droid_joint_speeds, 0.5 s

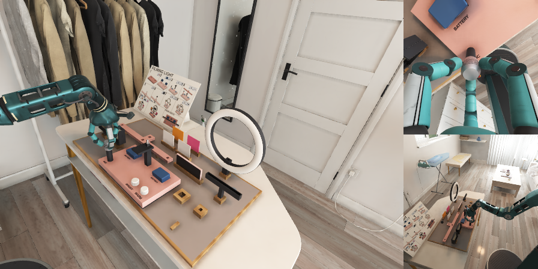R joints -30 22 78 19 -65 149, 487 269 125, 0 0 -100, -54 -84 0, 31, tips 0 -25 152, 21 12 152, -20 12 152. Torso joints 811. Base. Camera 672 -444 595, 21 84 -51, 98 -18 11

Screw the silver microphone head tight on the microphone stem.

[0.12, 0.17, -0.29, 0.53, -0.45, -1.12, 0.78, 0.000, 0.000, 0.000, 0.000, 0.000, 0.000, 0.000, 0.000, 0.000, 0.000, 0.000, 0.000, 0.000]
